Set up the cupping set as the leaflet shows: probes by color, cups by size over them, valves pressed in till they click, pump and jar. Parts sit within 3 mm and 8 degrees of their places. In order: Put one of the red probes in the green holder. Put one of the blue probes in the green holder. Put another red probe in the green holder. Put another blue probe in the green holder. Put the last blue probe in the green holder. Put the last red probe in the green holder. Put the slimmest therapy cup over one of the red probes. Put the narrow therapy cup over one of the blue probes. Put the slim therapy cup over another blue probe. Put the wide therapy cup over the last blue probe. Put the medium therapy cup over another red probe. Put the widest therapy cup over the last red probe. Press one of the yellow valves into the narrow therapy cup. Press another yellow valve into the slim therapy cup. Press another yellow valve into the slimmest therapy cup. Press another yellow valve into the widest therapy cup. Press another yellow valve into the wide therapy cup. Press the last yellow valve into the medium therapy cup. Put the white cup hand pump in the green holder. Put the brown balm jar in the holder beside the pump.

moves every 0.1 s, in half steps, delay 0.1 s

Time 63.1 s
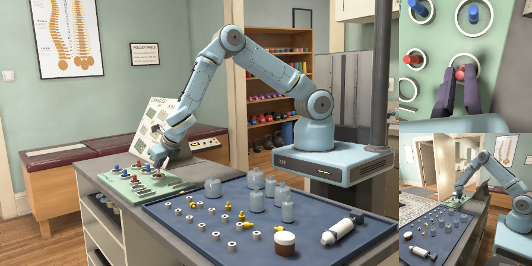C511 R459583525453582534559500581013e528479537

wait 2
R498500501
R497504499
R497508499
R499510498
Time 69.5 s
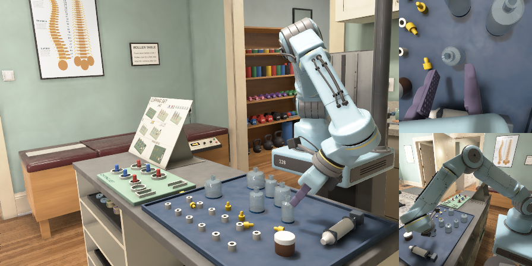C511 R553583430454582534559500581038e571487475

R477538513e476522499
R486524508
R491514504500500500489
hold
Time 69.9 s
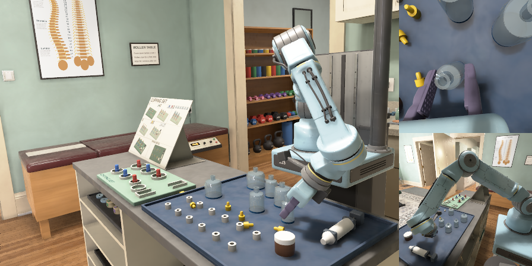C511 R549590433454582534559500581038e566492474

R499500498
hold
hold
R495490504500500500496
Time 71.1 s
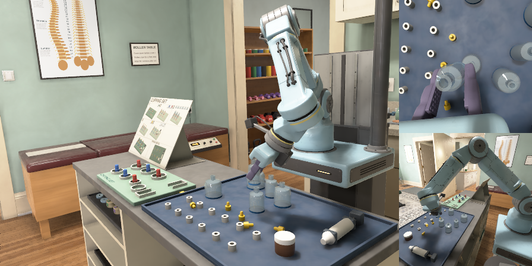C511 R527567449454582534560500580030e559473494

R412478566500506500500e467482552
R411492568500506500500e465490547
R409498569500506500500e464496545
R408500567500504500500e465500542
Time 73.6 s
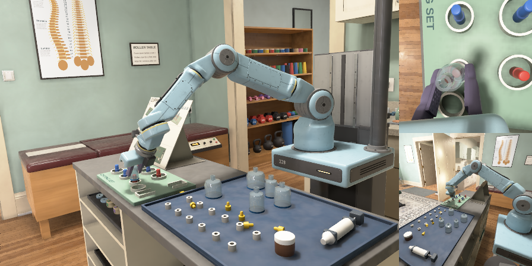C511 R442584514460582541572500570030e520496528

R500508500
R500510500
R500512500
R500512500
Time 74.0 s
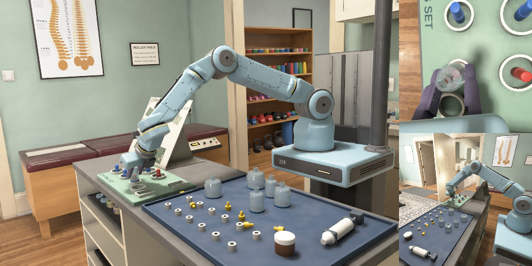C511 R442586514460582541572500570030e520497528

R500512500
R500510500
R500508500501500502500
R500504500
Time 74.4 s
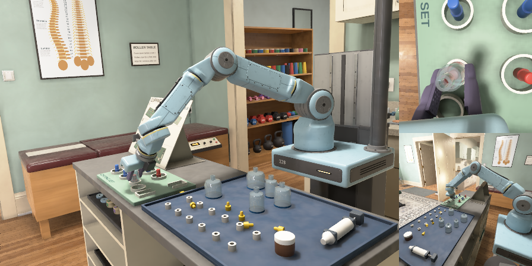C511 R442588514460582541572500570030e519498528

hold
hold
R500504500499500498510
R500504500500500500508
hold
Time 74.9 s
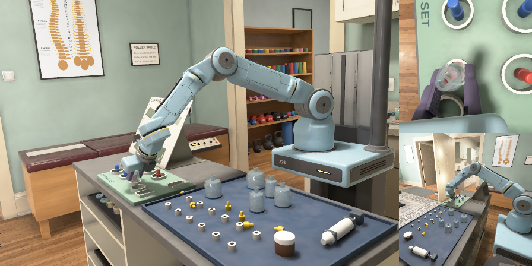C511 R442588514459581541572500570030e519498527

hold
R501496502
R501494504
R503488503e500492511
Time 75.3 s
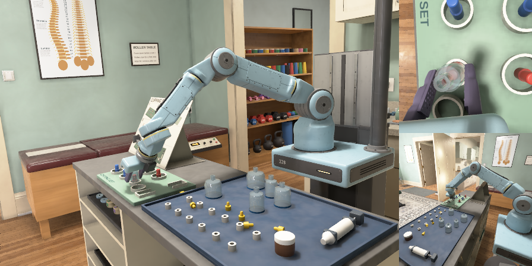C511 R443589514459581541572500570038e519498527

R503472501
R510454494
R532438478
R555440460499500498510
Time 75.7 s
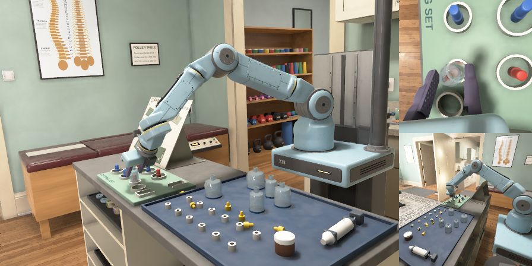C511 R444583514459581541572501570038e521494529

R576458448
R588480441
R593492437e538466465
R595498436e535474464
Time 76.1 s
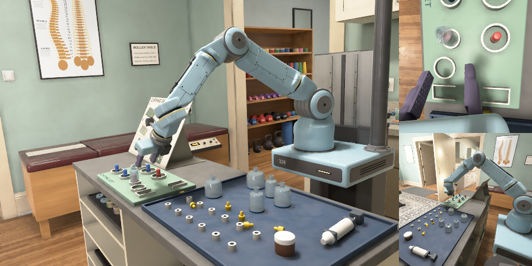C511 R459573503459582541571501570048e530482524

R597500435e534478462
R597500435
R595500436
R594500434
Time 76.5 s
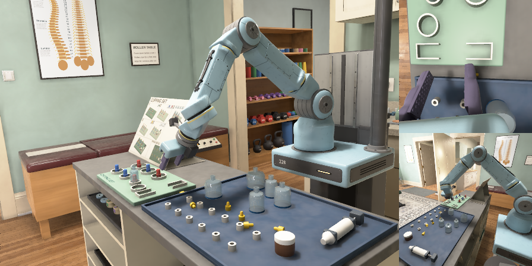C511 R482573487459582541571501570048e540475514

R594500434
R593502437
R595502436e531500459
R597500435
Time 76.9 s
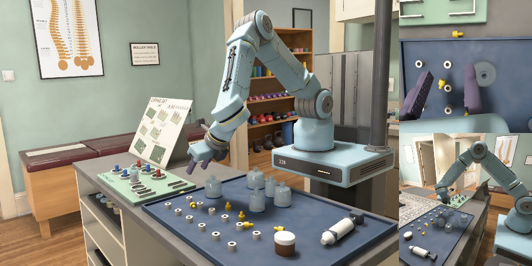C511 R500573474459582541571501570048e546474506

R595500436
R595500436
R593500437
R589502438
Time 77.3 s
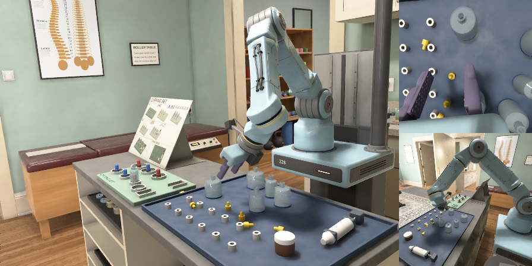C511 R523573458459582541571501570048e557475494

R581506444e528518458
R566510454
R546516469
R529518480
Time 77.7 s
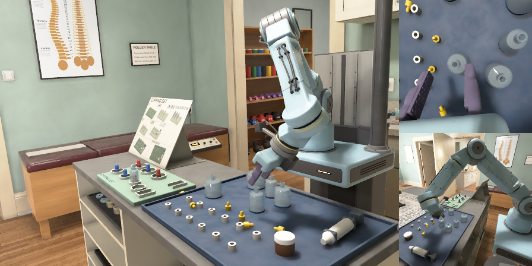C511 R539575447460582541572501570048e562478486

R511512491
hold
hold
hold
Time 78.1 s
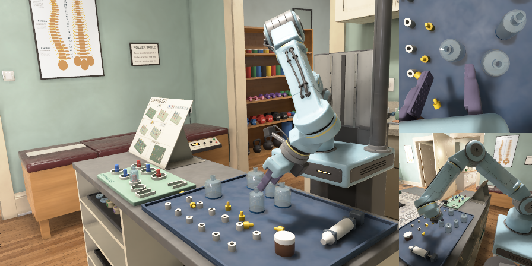C511 R542577445460582541572500570048e563480485

R493514505
R486530512
R478546520
R475552523
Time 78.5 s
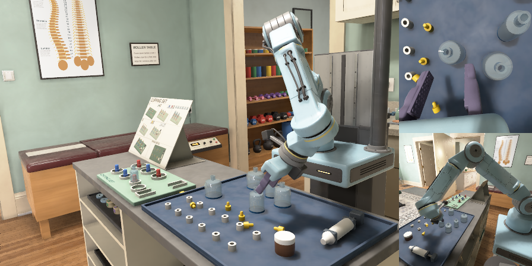C511 R540580447460582541572500570048e561481485

R479546522
R483534516
R489518509
R493508503500500500489
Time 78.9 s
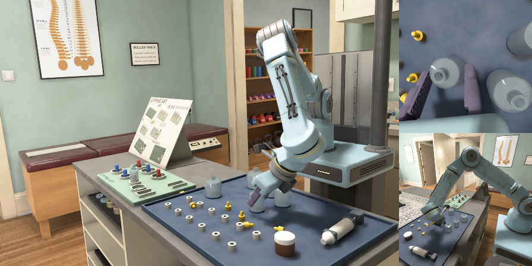C511 R535590451460582541572500570048e556486484

hold
hold
hold
R500498500
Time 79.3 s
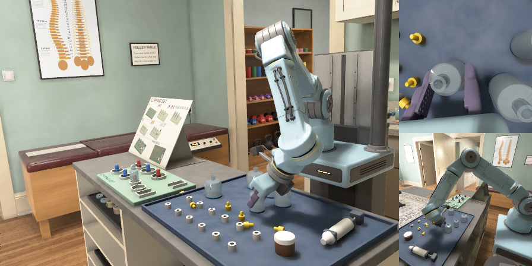C511 R535590451460582541572500570040e556486484

R493482505500500500496
R484464515
R465448531
R449436544e484452556
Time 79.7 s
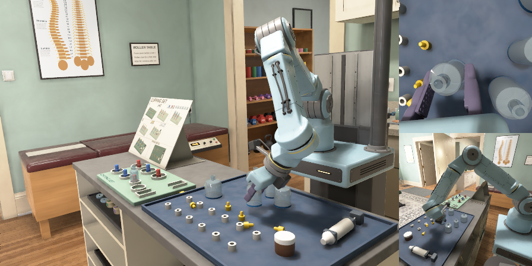C511 R531584455460582541571500570040e556481488

R436432554
R429438559
R421452566
R415468573
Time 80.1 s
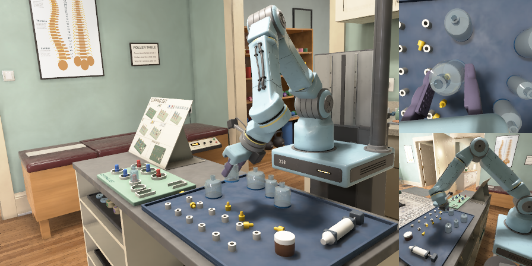C511 R516570468460582541572500570040e553471503

R413484574
R413496574
R411500575e464502551
R411500575e463506552
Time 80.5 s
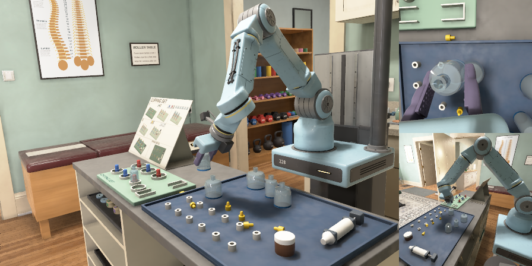C511 R499569482460582541572500570040e548469511

R413500574
R411500575
R410500575
R411500575
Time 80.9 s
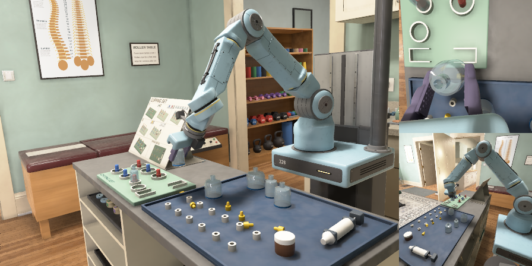C511 R477569501460582541572500570040e539471524

R413500574
R411500575e463524547
R410500575
R411498575
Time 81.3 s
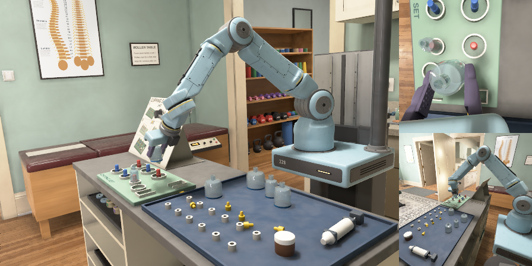C511 R461569515460582541572500570040e533475531

R411498575
R411500575
R411500575
R411502573
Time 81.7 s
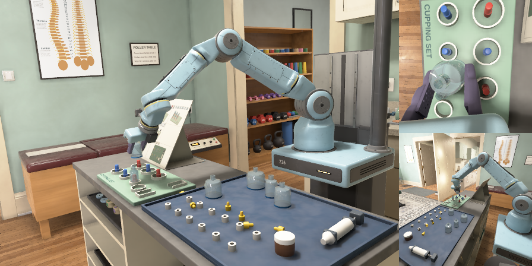C511 R441569532460582541572500570040e526482539

R413514572e458566541
R419528567
R437548553
R461562531
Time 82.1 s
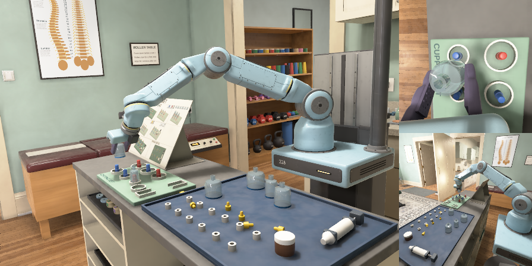C511 R422574549460582541572500569040e515500548

R481560512
R494546502
R499524498
hold
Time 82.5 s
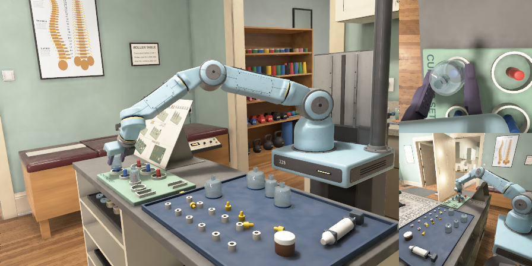C511 R420584551460582541572500570040e512507548

hold
R502500499
hold
hold
hold
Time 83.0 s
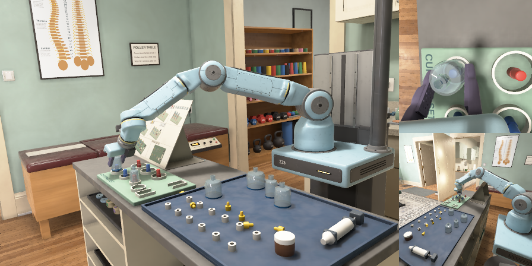C511 R420585550460582541572500570040e512508548

hold
R500502500
R500504500
R501508502
R503510501
R502512499
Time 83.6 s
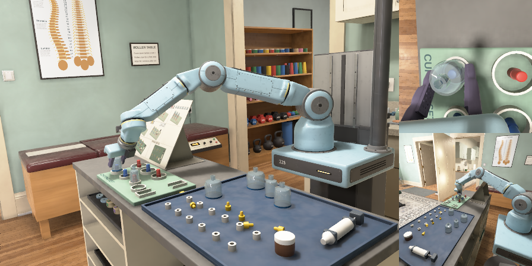C511 R420586551460582541572500570040e512508548

R499512498
R500512500
R500510500
R500506500
